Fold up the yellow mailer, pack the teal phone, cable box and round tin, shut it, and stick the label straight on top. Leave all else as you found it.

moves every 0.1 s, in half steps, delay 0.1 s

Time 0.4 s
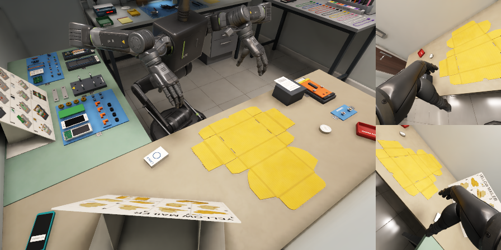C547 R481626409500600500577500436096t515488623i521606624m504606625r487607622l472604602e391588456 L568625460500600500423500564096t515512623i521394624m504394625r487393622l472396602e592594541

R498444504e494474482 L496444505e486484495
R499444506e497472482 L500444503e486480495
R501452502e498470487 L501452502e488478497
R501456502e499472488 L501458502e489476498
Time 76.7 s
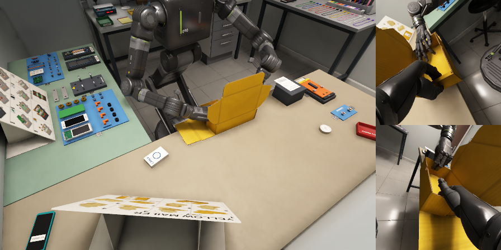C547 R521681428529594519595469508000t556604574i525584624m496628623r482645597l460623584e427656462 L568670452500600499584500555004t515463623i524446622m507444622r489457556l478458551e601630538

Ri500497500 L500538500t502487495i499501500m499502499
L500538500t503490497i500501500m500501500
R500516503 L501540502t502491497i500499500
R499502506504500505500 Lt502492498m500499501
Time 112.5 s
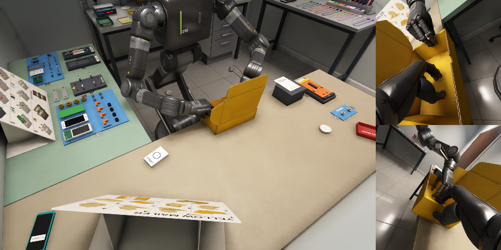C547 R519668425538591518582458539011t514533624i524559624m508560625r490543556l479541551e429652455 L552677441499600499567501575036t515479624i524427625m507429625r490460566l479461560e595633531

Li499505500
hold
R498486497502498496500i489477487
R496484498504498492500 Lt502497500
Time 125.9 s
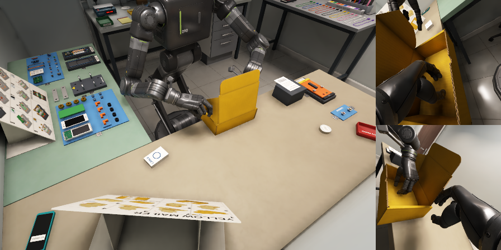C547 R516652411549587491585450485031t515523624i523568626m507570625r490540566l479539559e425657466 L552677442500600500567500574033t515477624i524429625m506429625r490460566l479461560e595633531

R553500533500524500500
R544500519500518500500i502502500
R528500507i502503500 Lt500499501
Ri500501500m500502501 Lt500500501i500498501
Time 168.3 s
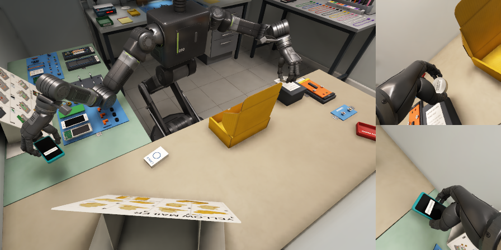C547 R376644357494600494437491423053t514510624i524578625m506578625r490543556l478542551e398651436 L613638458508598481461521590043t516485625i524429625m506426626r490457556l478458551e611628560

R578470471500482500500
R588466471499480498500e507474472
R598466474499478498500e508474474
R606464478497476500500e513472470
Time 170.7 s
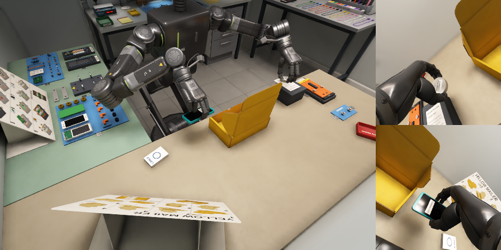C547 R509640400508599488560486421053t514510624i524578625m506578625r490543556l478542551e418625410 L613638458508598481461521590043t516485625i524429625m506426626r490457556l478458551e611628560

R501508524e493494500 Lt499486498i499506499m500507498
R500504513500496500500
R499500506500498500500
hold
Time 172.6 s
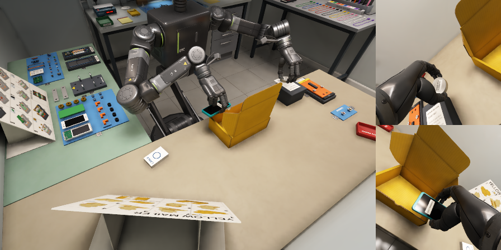C547 R532646417508599490562487423053t514510624i524578625m506578625r490543556l478542551e447631407 L613638458508598481461521590043t516485625i524429625m506426625r490457556l478458551e611628560

R605514559500504500500e623508530
R593526533505506504500e596508530
R578540504510508507500e566510528
R556554478514510509500e536514521
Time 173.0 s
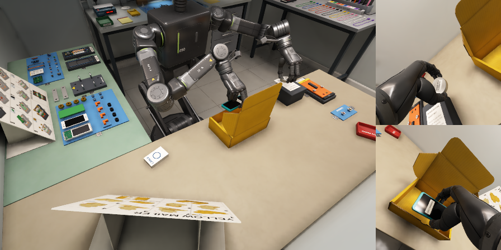C547 R554650427506599490560489421053t514510624i524578625m506578625r490543556l478542551e472632413 L613638458508598481461521590043t516485625i524429625m506426625r490457556l478458551e611628560

R533564465514508509500
R514570472511506504500
R502568486
R498562494
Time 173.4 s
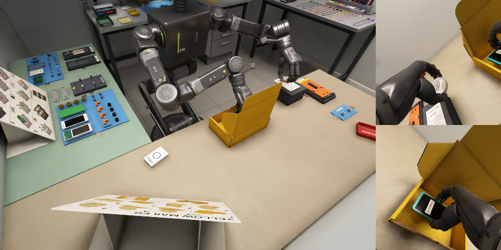C547 R563663422500600500555500417053t514510624i524578625m506578625r490543556l478542551e477636417 L613638458508598481461521590043t516485625i524429625m506426625r490457556l478458551e611628560

R498552497
R497540500
R497528500
R496514501
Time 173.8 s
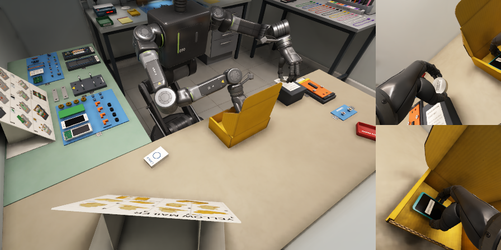C547 R563675422500600500555500416053t514510624i524578625m506578625r490543556l478542551e475642418 L613638458508598481461521590043t516485625i524429625m506426625r490457556l478458551e611628560

hold
Rm500492499
hold
hold
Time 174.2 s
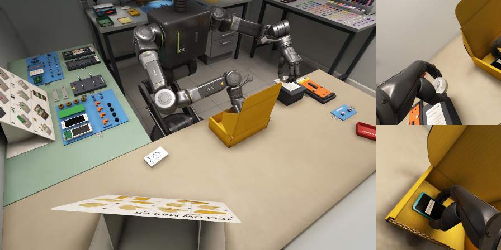C547 R563677422500600500555500416053t514510624i524578625m506578625r490543556l478542551e474643419 L613638458508598481461521590043t516485625i524429625m506426625r490457556l478458551e611628560

hold
R499498498
hold
R497498500
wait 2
Rt501510499i499495499m500496499 L489498531496504498500
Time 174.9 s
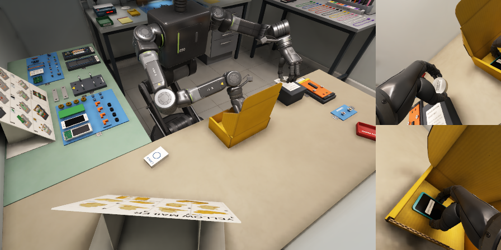C547 R563677422500600500555500416053t514510624i524578625m506578625r490543556l478542551e474643419 L613638458508598481461521590043t516485625i524429625m506426625r490457556l478458551e611628560

Rt500501500i500499500m500499500 L479498566493508498500t500486498m500508498
Rt500499500i500501500m500501500 L472498599490510497500
R498496501t500499500i500502500m500502500 L468498610489512496500
R497478500t500499500i500503500m500503500e505486494 L469498601490512497500
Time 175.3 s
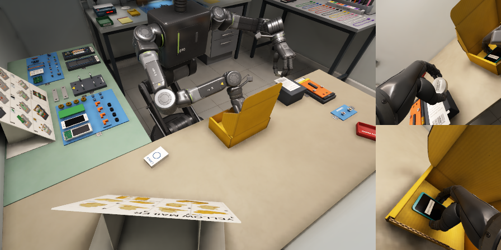C547 R563677422500600500555500416056t514508624i524579625m506579625r490543556l478542551e474643419 L609638473509596475467526590043t516485625i524429625m506426626r490457556l478458551e609624577

R497456500t500498500i500503500m500503500e507474490 L473498580493510498500
R496426501t500495500i500508500m500508500r500498504l501498502 L483498543
R494404505t500497500l500499503 L491498514
R484392522t501499500r500498507l501498505
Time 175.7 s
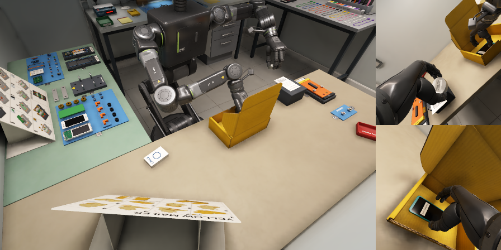C547 R562666422501600500555500416066t514505624i524586626m506585625r490542558l478541552e475638417 L605638487509595470472531591043t516485625i524429625m506426626r490457556l478458551e600606601

R468398537l500499504e515454486
R439416531496494498500r500500504e476444468
R410438510494486495500r500500502l500500502e425436451
R392464479493480490500r500500502e380458450
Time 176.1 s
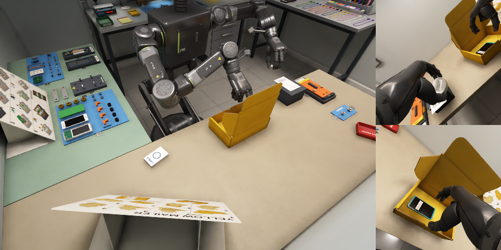C547 R551645428503600497559496419068t515505624i524588625m506588625r490541564l478540557e471625410 L605638487509595471472531591043t516485625i524429625m506426626r490457556l478458551e600606601

R385480454492478489500r500500502l501500502e348484462
R383488441490476490500e329496479
R384486440489474488500e317500500
R388486442489474488500
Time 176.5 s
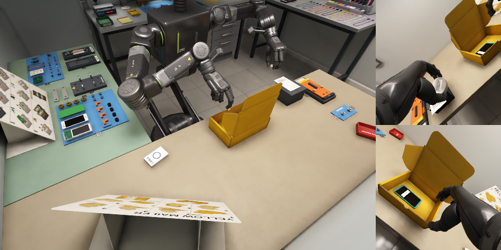C547 R531642418511599492569487429068t515505624i524588625m506588625r490541566l479539559e446623405 L605638486509595471472531591043t516485625i524429625m506426626r490457556l478458551e600606601

R388486442489476488500
R387486440490476487500
R387488440492476489500
R404488450492480489500
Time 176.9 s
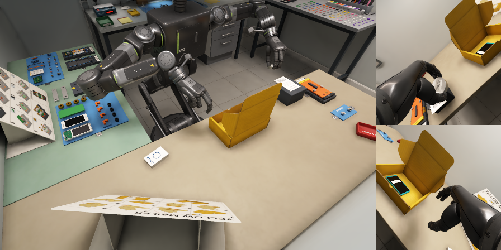C547 R505639404522597487580474446068t515505624i524588625m506588625r490541566l479539559e397614419 L605638486509595471472531591043t516485625i524429625m506426626r490457556l478458551e600606601

R425490457494486492500
R440500457500496500500
R448510451506508508500
R443522441511516514500
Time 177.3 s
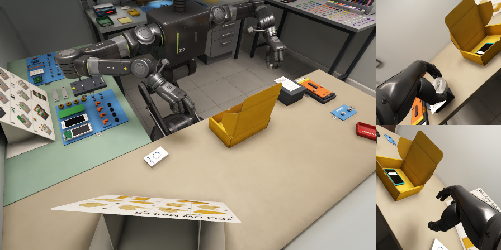C547 R491639395523596487582473449068t515505624i524588625m506588625r490541566l479539559e383603431 L605638487509595471472531591043t516485625i524429625m506426626r490457556l478458551e600606601

R431528429513522518500
R422530423516524521500
R423532425516524521500
R429540429513522520500
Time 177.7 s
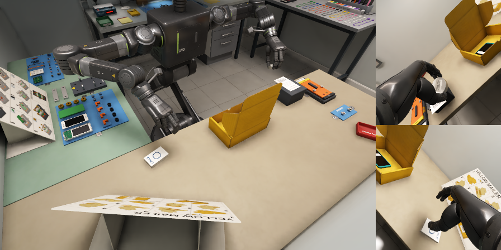C547 R475646381509599495575490435068t515505624i524588625m506588625r490541566l479539559e382602433 L605638487509595471472531591043t516485625i524429625m506426626r490457556l478458551e600606601

R439550439510518517500
R461558462507512510500
R486556485
R499538498500500503500
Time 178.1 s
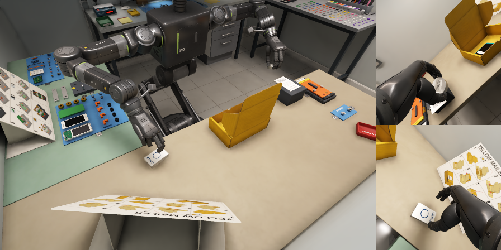C547 R465658372501600500569500428068t515505624i524588625m506588625r490541566l479539559e383603432 L605638486509595471472531591043t516485625i524429625m506426626r490457556l478458551e600606601

hold
hold
hold
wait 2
R504498499 L500500497
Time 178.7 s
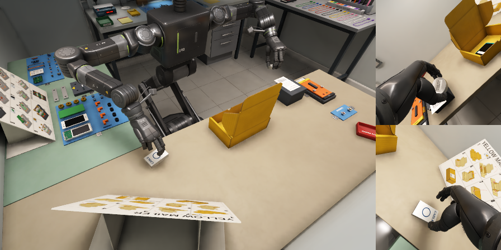C547 R465659372500600500569500428068t515505624i524588625m506588625r490541566l479539559e383604432 L605638487509595471472531591043t516485625i524429625m506426626r490457556l478458551e600606601

hold
hold
hold
hold
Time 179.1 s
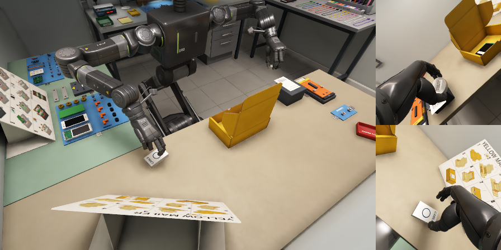C547 R466659372500600500569500428068t515505624i524588625m506588625r490541566l479539559e383604431 L605638486509595471472531591043t516485625i524429625m506426626r490457556l478458551e600607601

R501526502t500497500i500503500m500504500
R503554500500502500500
R503562500
R500556500i500501500
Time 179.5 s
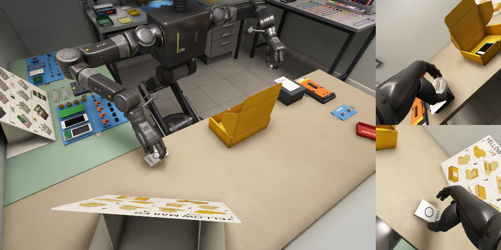C547 R466666372500600500569500428074t515503624i524591625m506592625r490541566l479539559e384605431 L605638486509595471472531591043t516485625i524429625m506426626r490457556l478458551e600607601

R500550500
R501546502
R501528502
hold
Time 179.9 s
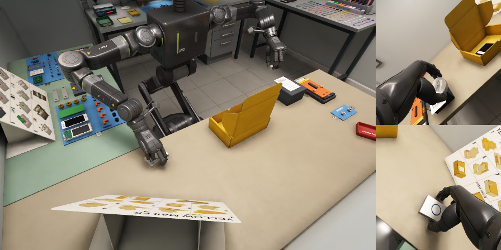C547 R466677372500600500569500428075t515502624i524591625m506592625r490541566l479539559e385608429 L605638486509595471472531591043t516485625i524429625m506426626r490457556l478458551e600607601

R502500499
hold
R500498500t500503500i500498500m500497500
Rt500505500i500495500m500495500
Rt500505500m500495500
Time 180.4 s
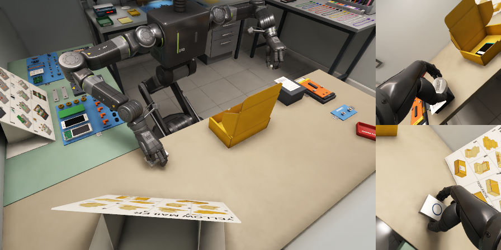C547 R466677372500600500569500427072t515503624i524590625m506591625r490541566l479539559e385608429 L605638486509595471472531591043t516485625i524429625m506426626r490457556l478458551e600607601

Rt500505500i500495500m500495500
Rt500505500i500495500m500495500
Rt500505500i500495500m500495500
Rt500505500i500495500m500495500
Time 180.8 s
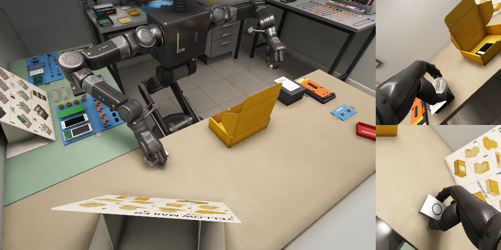C547 R466677372500600500569500428058t515510624i524583625m506583625r490541566l479539559e385608429 L605638486509595471472531591043t516485625i524429625m506426626r490457556l478458551e600607601

Rt500504500i500495500m500495500
Rt500504500i500495500m500495500
Rt500501500i500499500m500499500
Rt500506500i500499500m500498500r500500499
Rt500512499i500497500m500497499r500500497l500500497
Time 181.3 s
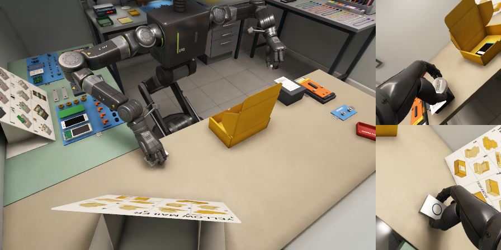C547 R466677372500600500569500427053t515512624i524579626m506580626r490541566l479539559e385608429 L605638486509595471472531591043t516485625i524429625m506426626r490457556l478458551e600607601

Rt500514498i500495499m500495498l501500497
Ri499494499m500494498r500500497
Rt501513499i499492499m500492499r500500497l501501498
R500492500m500492499l500500498
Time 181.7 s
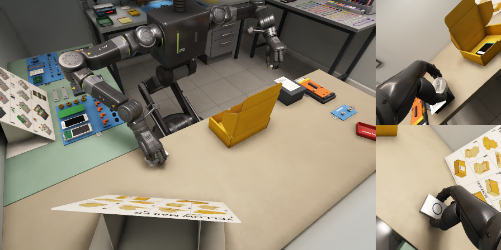C547 R466677372500600500569500427050t515515624i523579625m506580625r490541562l479540556e385608429 L605638486509595471472531591043t516485625i524429625m506426626r490457556l478458551e600607601

R500484500r500500497l500500498
R502468499t501514498l500500498
R500452500r500501497l500501498
R500426500
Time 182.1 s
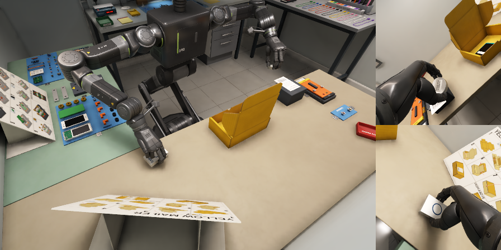C547 R466673372500600500569500427050t515514625i523579625m506579625r490541559l479540553e385607430 L605638486509595471472531591043t516485625i524429625m506426626r490457556l478458551e600607601

R506406505
R529404518499500498500r500501498l500501498
R554418535499502498500
R580450553499502498500
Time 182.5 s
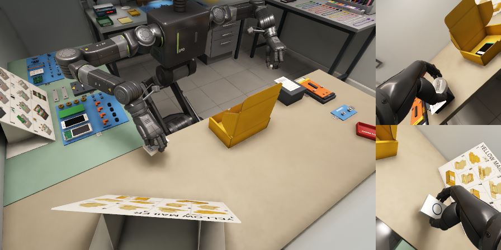C547 R472653376501600499568499427050t515514624i523579625m506579625r490542557l478542551e385606429 L605638486509595471472531591043t516485625i524429625m506426626r490457556l478458551e600607601

R594480562498504497500e547538457
R602496566498504497500e564544449
R602496566496504498500e579550445
R602498568496502498500e590552447
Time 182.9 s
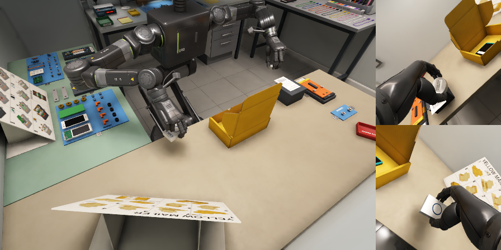C547 R490650387502600498567497426050t515514624i523579625m506579625r490542556l478542551e393612422 L605638486509595471472531591043t516485625i524429625m506426626r490457556l478458551e600607601

R601496567498502497500e603548450
R601496567498504497500e613546454
R601498567498504497500e622542463
R602498568495504496500e631536471
